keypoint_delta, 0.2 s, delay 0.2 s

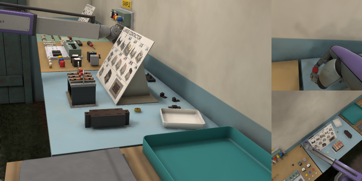R 22 436 1697, 11 92 38, 96 0 -28, 0, tips 15 36 121, 16 63 122, 7 32 72, -8 28 65, -17 30 58. Base. Camera 479, 2 34 94, 100 -5 0

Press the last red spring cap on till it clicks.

R493388495t501510497i501492498m500501498r499501498l501501499 B500500500
